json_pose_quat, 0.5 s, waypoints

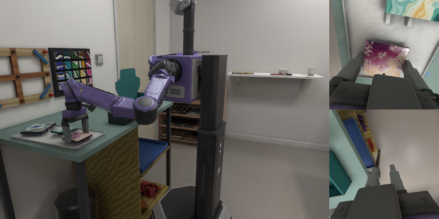R 557 -420 113, 0 -1 -100, 0 -100 1, 27. L 326 579 29, 0 0 -100, 11 -99 0, 94. Base. Camera -458 1162 383, 48 -84 -26, -87 -50 0
{"right": {"position": [0.557, -0.420, 0.113], "rotation": [0.005, 1.000, 0.002, 0.002], "gripper": 0.027}, "left": {"position": [0.326, 0.579, 0.029], "rotation": [0.000, -0.999, -0.053, -0.001], "gripper": 0.094}, "base": [0.000, 0.000, 0.000]}

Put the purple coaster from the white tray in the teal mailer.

{"right": {"rotation": [0.007, 1.000, 0.001, 0.002]}, "left": {"rotation": [0.003, -0.999, -0.049, -0.001], "gripper": 0.080}, "base": [0.000, 0.000, 0.001]}
